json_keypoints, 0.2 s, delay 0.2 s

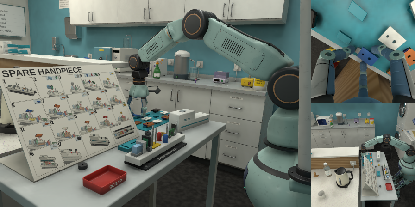R 619 -123 18, 3 -8 -100, -8 99 -9, 42, tips 0 -29 147, 25 14 147, -25 15 147. Base. Camera -75 800 327, 53 -82 -22, -83 -55 4
{"arm": {"points": [616.0, -112.9, 137.1, 621.7, -153.8, 20.2, 617.0, -92.1, 14.9], "thumb": [0.0, -29.1, 146.9], "index": [24.9, 14.4, 146.9], "middle": [-25.2, 15.0, 146.7]}, "base": [0.0, 0.0, 0.000]}

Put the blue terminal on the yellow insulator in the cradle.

{"arm": {"points": [616.1, -112.9, 137.5, 621.3, -147.4, 20.1, 617.6, -98.6, 15.9], "thumb": [0.0, -21.1, 147.0], "index": [18.8, 10.5, 147.0], "middle": [-19.3, 11.0, 146.8]}}
